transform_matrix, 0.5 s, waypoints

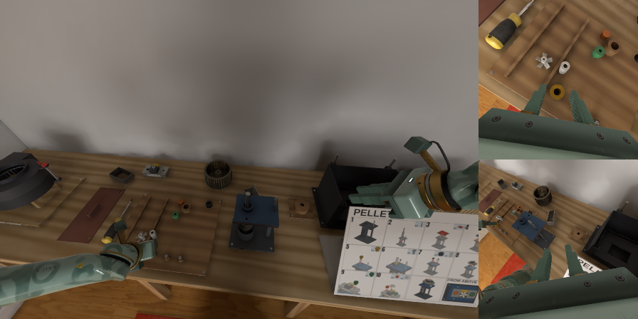R 413 -245 349, 46 45 -76, 70 -71 0, 27. L 344 351 57, 48 18 -86, 35 -94 0, 46. Base. Camera 123 9 698, 73 8 -67, 11 -99 0
right matrix: 0.544 0.699 0.463 0.413 0.532 -0.715 0.454 -0.245 0.649 -0.001 -0.761 0.349; gripper: 0.027
left matrix: 0.803 0.350 0.482 0.344 0.302 -0.937 0.177 0.351 0.514 0.003 -0.858 0.057; gripper: 0.046
base: 0.000 0.000 0.000

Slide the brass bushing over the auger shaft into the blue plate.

left matrix: 0.802 0.350 0.483 0.351 0.302 -0.937 0.176 0.353 0.515 0.005 -0.857 0.034
